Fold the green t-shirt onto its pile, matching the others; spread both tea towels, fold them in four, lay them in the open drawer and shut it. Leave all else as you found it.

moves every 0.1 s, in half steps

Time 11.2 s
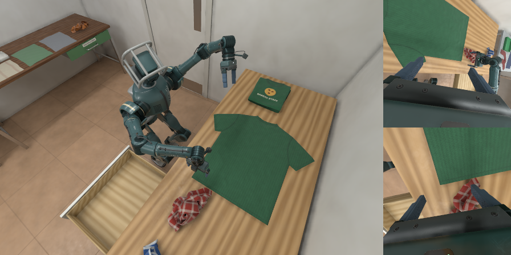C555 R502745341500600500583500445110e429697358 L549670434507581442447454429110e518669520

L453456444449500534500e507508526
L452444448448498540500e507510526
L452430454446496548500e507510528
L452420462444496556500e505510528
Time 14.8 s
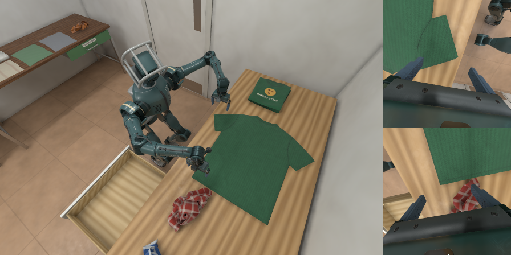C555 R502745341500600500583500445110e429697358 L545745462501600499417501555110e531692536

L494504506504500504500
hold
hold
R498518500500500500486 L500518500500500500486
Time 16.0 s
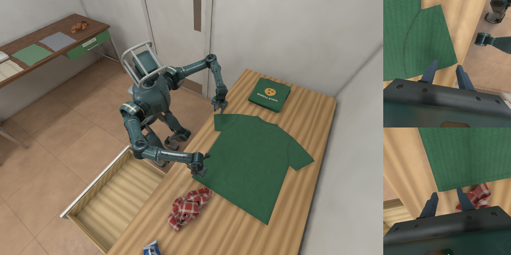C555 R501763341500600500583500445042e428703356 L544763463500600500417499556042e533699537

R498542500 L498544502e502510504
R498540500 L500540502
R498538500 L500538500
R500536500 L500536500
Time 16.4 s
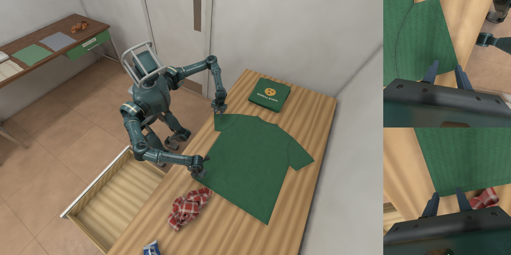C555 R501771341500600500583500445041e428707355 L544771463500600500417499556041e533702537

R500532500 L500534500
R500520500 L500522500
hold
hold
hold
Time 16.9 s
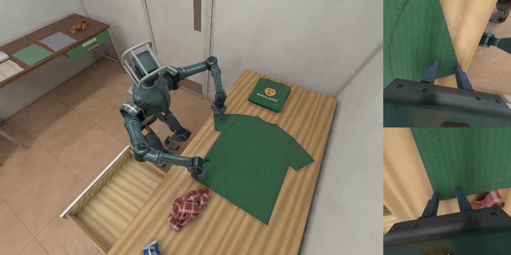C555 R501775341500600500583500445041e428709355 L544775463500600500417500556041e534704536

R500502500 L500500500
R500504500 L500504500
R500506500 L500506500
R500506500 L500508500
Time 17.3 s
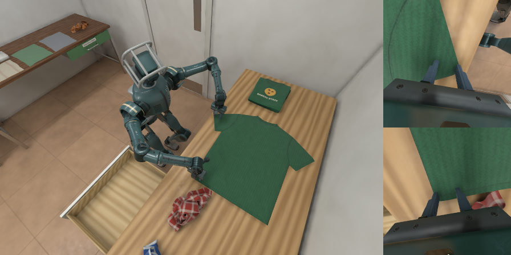C555 R501776341500600500583500445041e428710355 L544776463500600500417500556041e534704536

R500508500 L500506500
R500508500 L500506500
R500508500 L500506500
R500510500 L500508500
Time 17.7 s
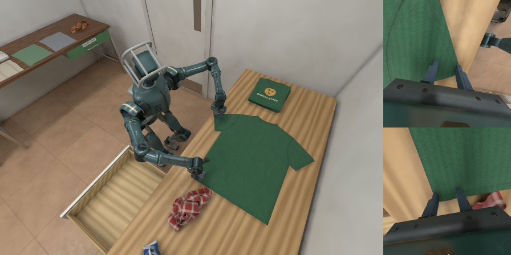C555 R501776341500600499583499445040e428710354 L543777463500600500417500556041e534705536

L502508500
L502508500
L500508500
R500508500 L500508500
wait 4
R500508500502500502494 L500508500500500500494
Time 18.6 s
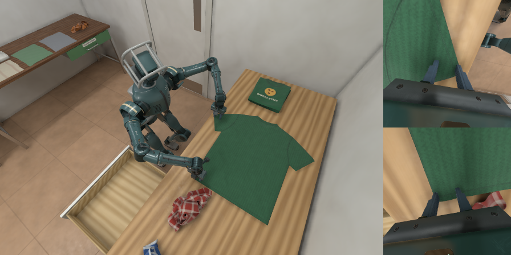C555 R501776341500600499583499445040e428710354 L544778463500600500417500556041e534705536

hold
hold
hold
R498510502500500500495 L502506500500500500494
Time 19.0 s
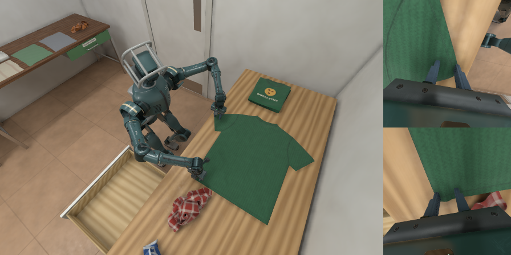C555 R501776341500600500583500445035e428710355 L543778463500600500417500556035e534705536

hold
hold
hold
R498510500502500502495 L500508500500500500495
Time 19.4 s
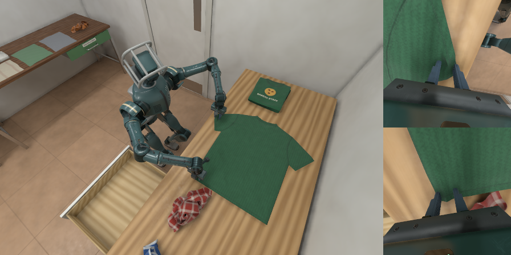C555 R501776341501600499583499445030e428710354 L544778463500600500417500556029e534705536

hold
hold
hold
R498510500500500502494 L500506502500500500495
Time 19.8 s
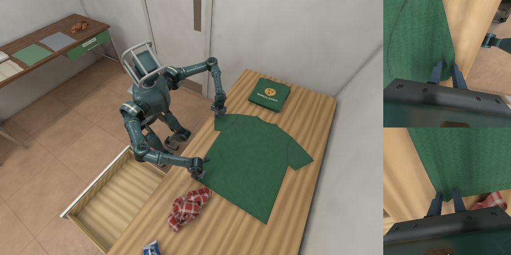C555 R501776341501600500583499445021e428710354 L544778463500600500417500556021e534705536

hold
L500508500
hold
R498508500502500502495 L500508500502500500494
hold
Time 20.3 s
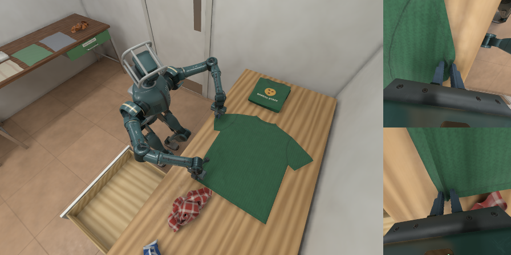C555 R501776341501600500583499445015e428710354 L543778463500600500417500556015e534705536

R500510500
R500510500500500502500
R498510500500500502495 L502506500500500500495
hold
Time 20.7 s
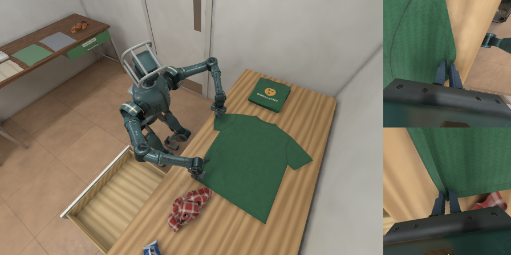C555 R501776341501600500583499444011e428710355 L544778463500600500417500556010e534705536

L500508502
hold
R498510500500500502496 L500508502500498500497
hold
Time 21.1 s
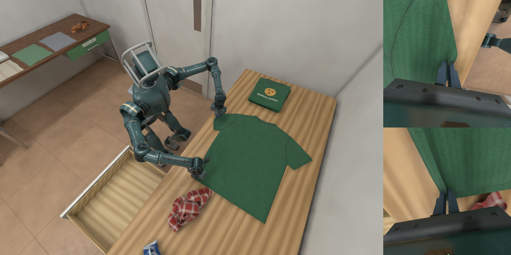C555 R501776341501600500583499444007e428710354 L544778463500600500417500556006e534705536

hold
hold
hold
hold
R498508500
hold
R498510500
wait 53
R494504502 L496498502
R490498504 L492488506
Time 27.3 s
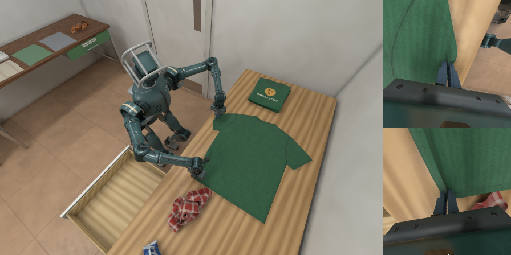C555 R501776341500600499583500445006e428710354 L543777464500600500417500555005e534705536

R488492507 L490480508
R486488509 L488476509
R479488515 L481476513
R469492519 L471480519
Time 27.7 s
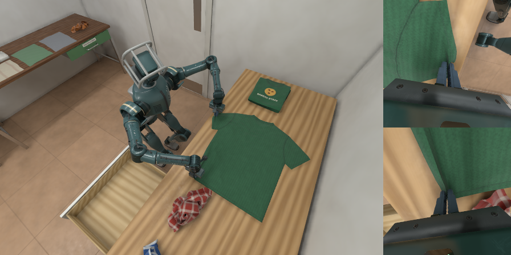C555 R497774343500600500583500445005e424709353 L540773466500600500417500555005e533704539

R465494524 L467480521
R463496526 L467480521
R463496526 L467480523
R463496524e460492492 L465482524502502502500
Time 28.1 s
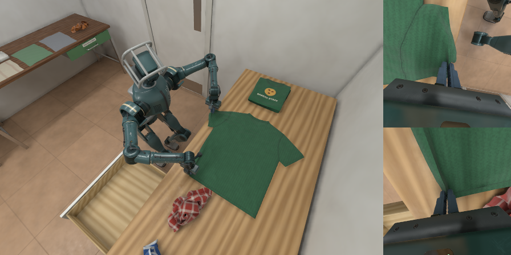C555 R490774348500600500583500445005e416708351 L534769470500600500416500555005e531703545

R463496524e464490494 L465488524502502504500
R463498526e462494494 L463496526504500504500
R461500528e464494496 L461500528504500506500
R461500526e464498496 L461500526504500506500e493496518
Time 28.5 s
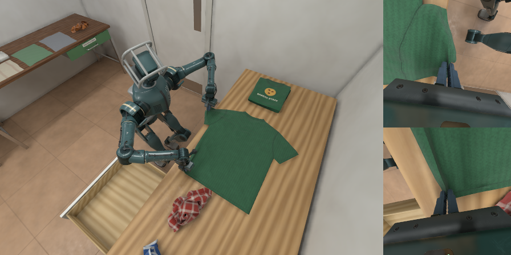C555 R481773354500600500583500444005e408706349 L525767476497600502417496556005e530703549

R461500526500500500500e464500496 L463498526504500506500
R463500526 L461498526504500506500
R461502526 L461500526504500506500
R463500524 L463500526504500506500
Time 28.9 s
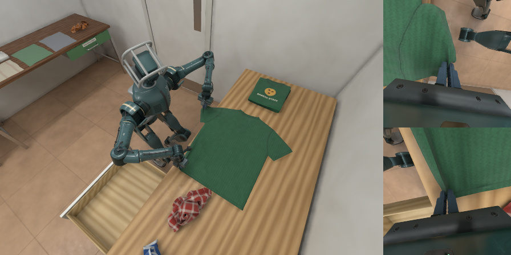C555 R473773359500600500583500445005e401706348 L517767481494600505417492555005e528702552

R463500524 L463498526504500506500
R463500526 L463498526504500506500
R463500526 L463498526504500506500
R461500526 L461500526504500506500
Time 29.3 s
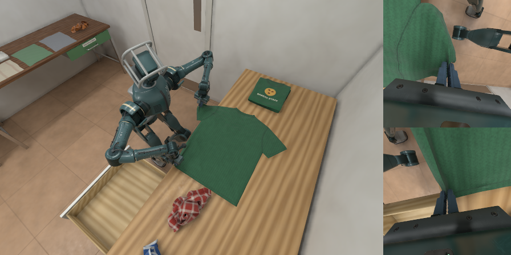C555 R467773364500600500583500445005e394707348 L510766486490599507417488555005e527703556

R461500526 L461500526504500506500
R465500524 L465498524502502506500
R479500515 L479498515
hold
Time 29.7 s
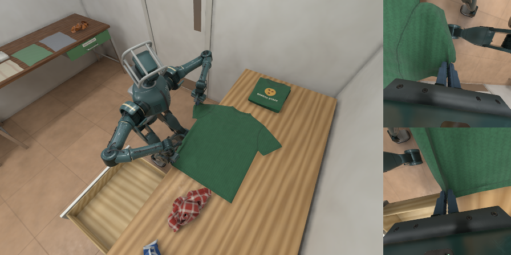C555 R460773368500600500583500445005e388709348 L503766490487599509418484556005e525705559

hold
L500500500
hold
hold
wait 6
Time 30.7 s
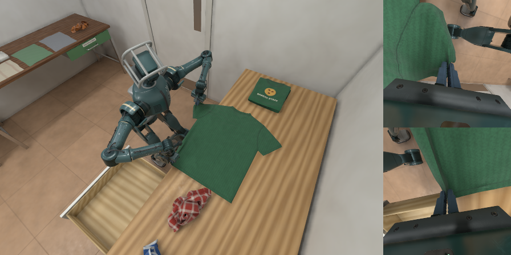C555 R460773368500600500583500445005e388709348 L503766490487599509418484555005e525705559

R504488498502500504500e508488502 L510480494502500502500e502486492
R508478494504500506500e516482501 L519460487e499474486
R512472491504500508500 L525450483502498504500
R512472491506500508500 L523452483504498504500
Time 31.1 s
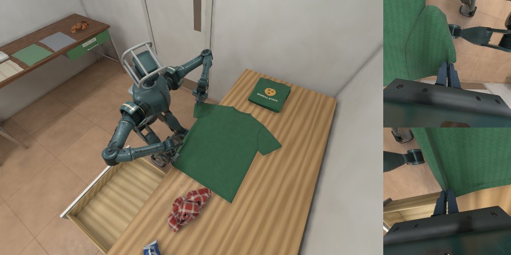C555 R461770367496600502583504444005e391706348 L507760488485598510418482555005e525701557

R512472493506500508500 L525452483504500504500
R512474491506500508500 L525454483502500504500
R510480494504500510500 L527460481
R510488494504500510500 L529468481502500502500
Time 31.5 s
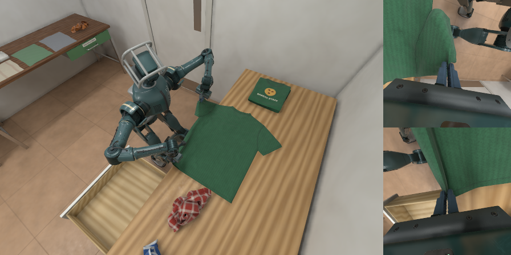C555 R464764366490599507583512445005e395704349 L512750484482598512419479554005e526697553

R510492494504500508500 L531472479
R510492494506500508500 L531472479502500502500
R510490494506500508500 L529472479
R510492494506500508500 L531472479502500502500
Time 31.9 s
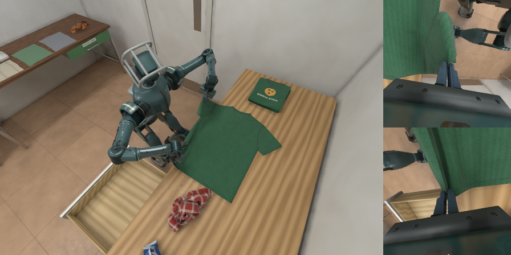C555 R466762364485598511582519445005e400703349 L519744480481597513419477554005e528695548

R510492494504500508500 L531472479e503482476
R510492494504500508500 L531474479500500502500e501480476
R510494492504500508500 L535478476
R512498491506500508500 L539486472
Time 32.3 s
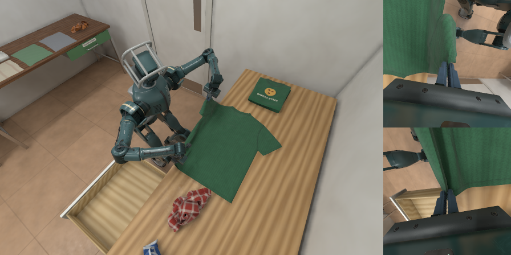C555 R467761363480597513581524446005e405702349 L524739476480597514419476554005e528691543

R514498491506500508500 L543490470
R514496491504500508500 L545492470
R514496491504500508500 L545490470
R512498491504500508500 L543490470
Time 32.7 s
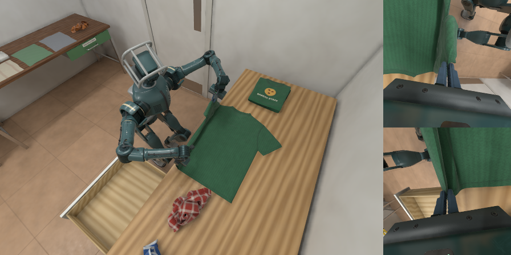C555 R470760361474595518579532447005e410702350 L535737469480597514419476554005e530691535

R514498491506500508500 L543490470
R514498491506500508500 L543492470e502492462
R514500491504500508500 L543502472500500498500e501494466
R512504491504500508500 L541510472498500496500
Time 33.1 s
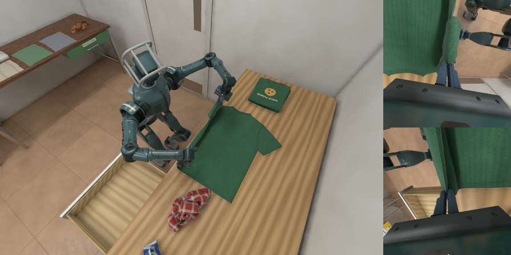C555 R473760359468592521577538449005e416703351 L544736463480597514419476554005e531690527

R512506491504500508500 L541518474498500496500
R512506491504500508500 L541516472496500494500
R512506491504500508500 L541518472
R512506491504500506500 L539516472498500494500
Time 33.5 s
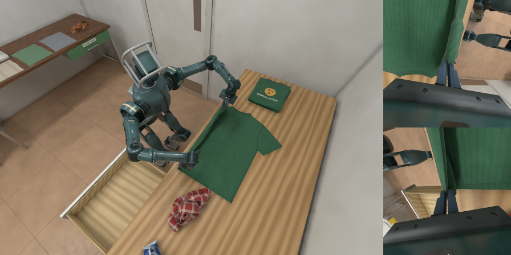C555 R476761358463590525574544450005e422704353 L552739458483598512418479554005e532692521

R512506491504500506500 L539518472498500496500
R512506491504500508500 L539518472496500494500
R512508493504500506500 L537524476496500494500
R512510493504500504500 L535530478496500494500e501510474
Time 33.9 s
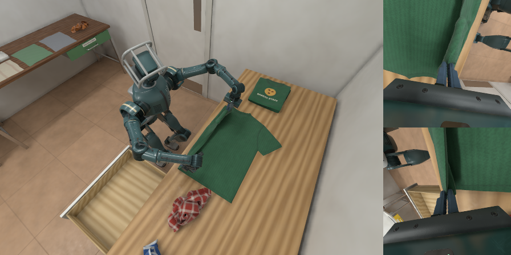C555 R478762356459587527572549451005e427706355 L560743452486599510418483554005e533695514

R510510494502500504500 L533534479498500494500e501512472
R510510492502500504500 L533532477496500494500e501514474
R510510494502500504500 L531532479496500494500
R510512494502500504500 L531534479496500494500
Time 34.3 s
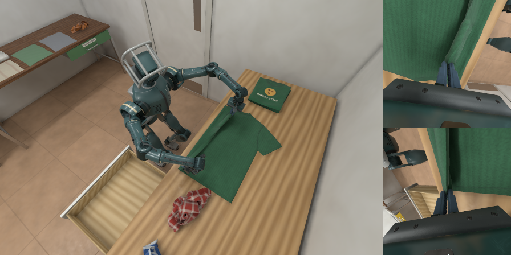C555 R480764354457585529571552452005e432709357 L567750448490599507417487555005e533698508

R510510494502498504500 L531534479496500494500
R510510494502500504500 L531534479
R508512496502500504500 L525536483498500496500
R506512496 L519538485498500496500
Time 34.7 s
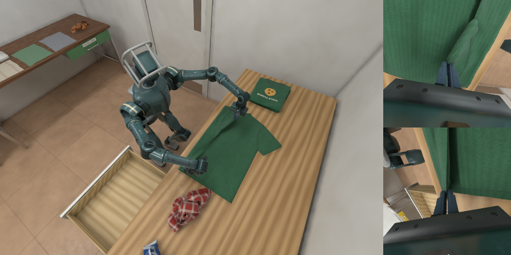C555 R482766353455584530570554453005e436711359 L572757444492600506417490555005e533703502

R504512496502500502500 L518538489498500496500
R504512496502500502500 L517540487498500496500
R506514496 L517542487498500496500
R506512498500500502500 L517540487498500496500
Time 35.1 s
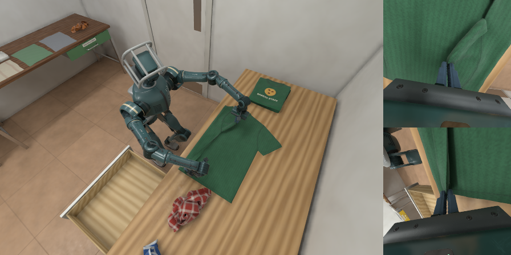C555 R483769352453583531569556454005e439713360 L576766441495600504417493555005e533708499

R506512498500500502500 L520538489498500496500
R504512496502500502500 L518538489498500496500
L510524494
R502502500 L504510498
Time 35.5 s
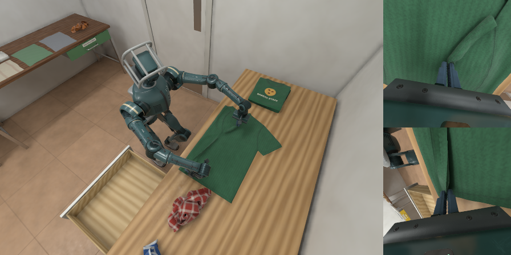C555 R484771352452582532568558455005e441715362 L580774440497600503417496555005e533712495

Le498492498
R500500500
L500498500
hold
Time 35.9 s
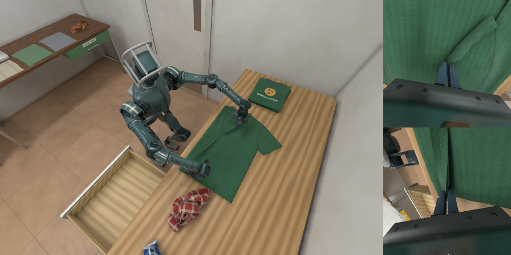C555 R484771352452582532568558455005e441715362 L580774439497600503417496556005e533711495

hold
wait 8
R504502498498500496500 L504502498498500498500
R506504496494500492500 L506504494496498496500
R508506494492500490500e490488492 L508504494496498494500
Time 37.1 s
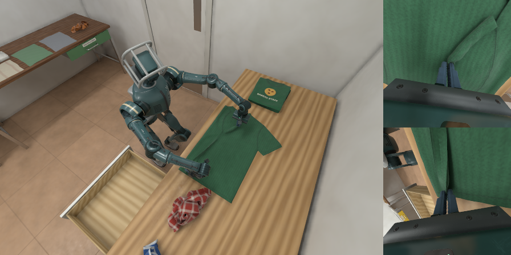C555 R485772351454584531570555454005e440715361 L580774439498600501417498555005e533711496

R508506496494500492500e492488496 L508504494496500494500
R508506496494500492500 L510504494496500494500
R508504494494500490503 L508504496496500494504
R506504496494500490500 L506502496
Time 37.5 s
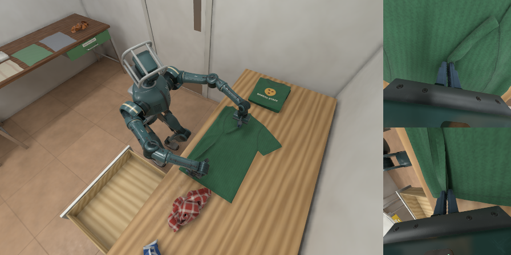C555 R486773350460588526573548451006e438713360 L582775438502600498416503555008e533711497

R504502498494500490509 L504500498498500498506
R502502500496500492500
R500500498496500492507 L500500500498500498508
R500502500494500492500 L502500500
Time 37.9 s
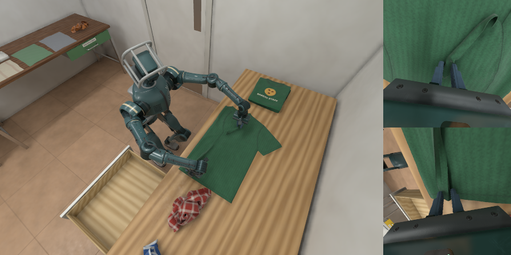C555 R487773350465591523576542450022e435711358 L582775437504600497417505555022e533711497

R502502498494500490500 L504500500500500498500
R508502496494500490500 L508502494498500496500
R514500489493500488500 L512502489494500492500
R518500489491500488500 L515500487494500490500
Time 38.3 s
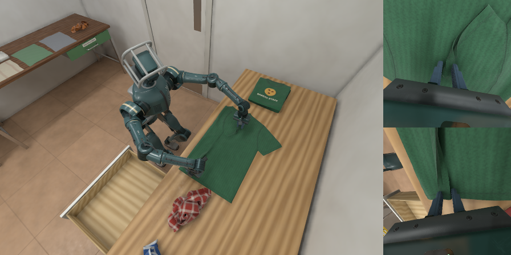C555 R488774349472594518578534448022e432710356 L584775436507600495417508555023e533712498

R518500489491500488503 L518498489494500490503
R518502489491500486500 L517500487494500490500
R517502487491500486500 L518502489494500490500
R517502487491500488500 L517500487494500490500
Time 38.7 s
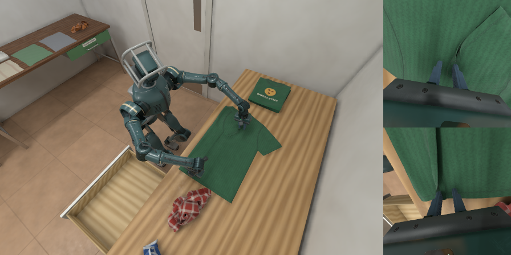C555 R492774347481597513581523446025e430710355 L587775434514599491418516554026e534712498

R518500489491500488500e494488500 L517498487494500490500
R518500489491500486500 L517500487494500490500
R518500489491500486500 L517500487493500488500
R517502487491500486500 L517500487491500488500
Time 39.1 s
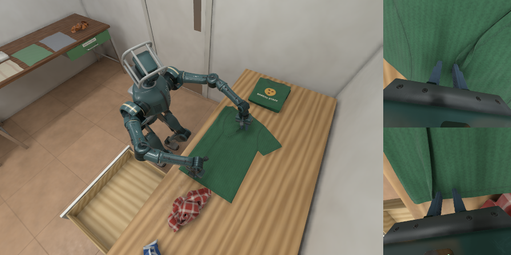C555 R496774344490599507583512445025e429708355 L591775431521597486419525553026e534713498

R517500487491500488503 L518500489494500490503
R518500489491500488500 L520500491494500490500
R518496489491500488504 L518494489494500490504
R514472489493500488500 L512472493494500492500
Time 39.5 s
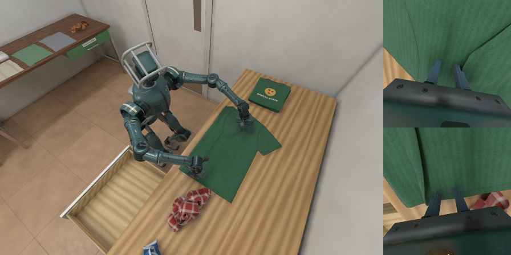C555 R499774342497600501583503445032e427708354 L594775429527595482421532552032e534713498

R512444491496500492504 L506444496496500494505e498466508
R510428494496500492500 L502428498496500494500
R510426494496500494505 L502428498496500494504
R510428494494500494500 L502430500496500496500
